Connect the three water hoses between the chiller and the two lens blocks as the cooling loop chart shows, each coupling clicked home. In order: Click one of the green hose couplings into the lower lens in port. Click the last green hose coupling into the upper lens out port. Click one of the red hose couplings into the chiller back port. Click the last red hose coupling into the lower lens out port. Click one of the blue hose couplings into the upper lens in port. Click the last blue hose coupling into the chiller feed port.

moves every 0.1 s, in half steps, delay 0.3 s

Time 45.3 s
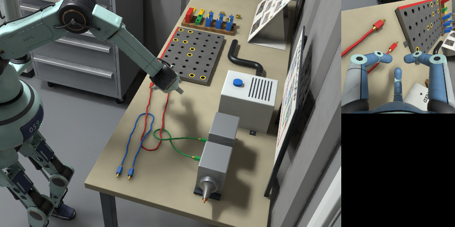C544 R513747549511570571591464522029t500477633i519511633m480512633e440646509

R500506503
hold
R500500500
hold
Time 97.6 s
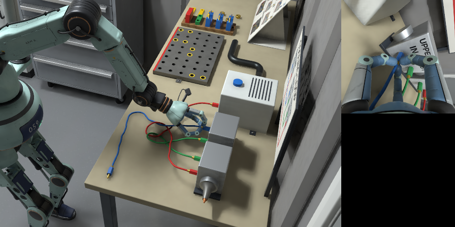C544 R545750490587541474495455411007t500489631i510506632m489505631e443652509

R527500489
R525498491t500509496i488493492m513494493
R514498494
R503498497t500510495i487492491m514494492
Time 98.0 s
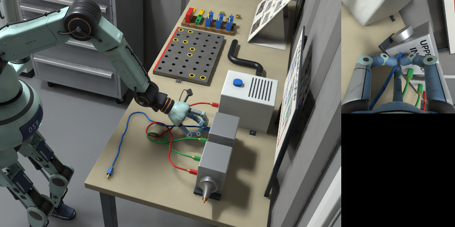C544 R546751490587541474495455411007t500489631i510506631m489505631e444653508

R497500500
R494500500t500511494i485492489m515493490
R494500500500500500500
R494500500t500510494i487493491m513494491
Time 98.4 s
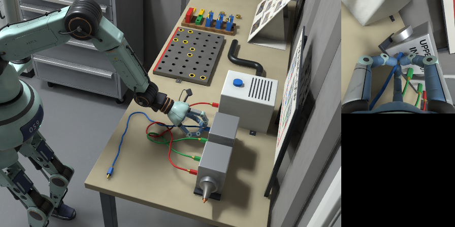C544 R546750490588541474495455411007t500489632i510505632m489505632e443652509

Rt500511492i486492489m515493489
Rt500512491i485491488m516492487
Rt500513490i483490486m518491485
hold
